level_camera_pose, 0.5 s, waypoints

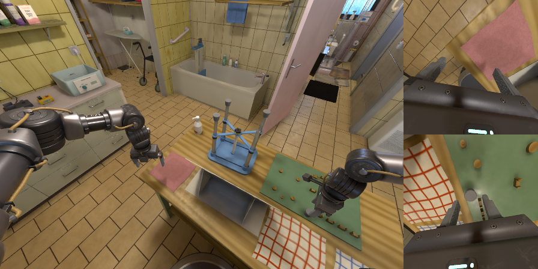R 464 651 225, 4 100 -2, 60 -1 80, 52. L -252 621 420, 0 100 0, 100 0 5, 110. Base. Camera 729, 0 70 71, 100 0 0
R616663306504600498560499580052 L437655355500600500600500505110 B500500500

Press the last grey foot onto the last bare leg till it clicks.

R616671306
